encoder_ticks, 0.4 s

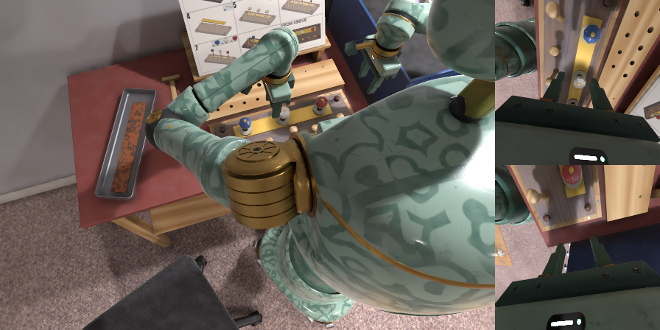R joints 78 40 -88 119 -140 106 132, 384 -145 142, 0 0 -100, 100 6 0, 48. L joints 56 34 -63 122 115 -138 -140, 367 132 146, 0 1 -100, 100 4 0, 48. Torso joints 368. Base. Camera -84 284 865, 38 -6 -92, -22 -98 -3
2933,2507,1042,3400,450,3255,3547,48,2681,2435,1326,3432,3352,483,457,48,368,0,0,2048

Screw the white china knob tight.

2933,2507,1041,3400,450,3256,3547,48,2694,2541,1348,3514,3410,498,445,48,368,0,0,2048
